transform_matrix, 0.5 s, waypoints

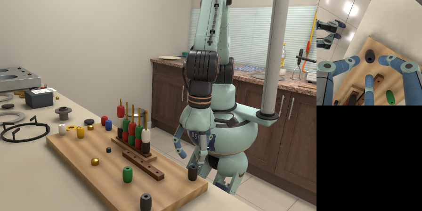R 415 244 105, -1 -1 -100, 100 0 -1, 42, tips 0 -29 146, 25 14 146, -25 15 146. Base. Camera 908 625 450, -64 -70 -31, -74 67 4
matrix: 0.001 1.000 -0.008 0.415 1.000 -0.001 -0.006 0.244 -0.006 -0.008 -1.000 0.105; gripper: 0.042; thumb: 0.000 -0.029 0.146; index: 0.025 0.014 0.146; middle: -0.025 0.015 0.146
base: 0.000 0.000 0.000

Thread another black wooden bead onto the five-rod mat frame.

matrix: 0.001 1.000 -0.004 0.415 1.000 -0.001 -0.002 0.244 -0.002 -0.004 -1.000 0.088; gripper: 0.040; thumb: 0.000 -0.027 0.146; index: 0.023 0.013 0.146; middle: -0.023 0.014 0.146
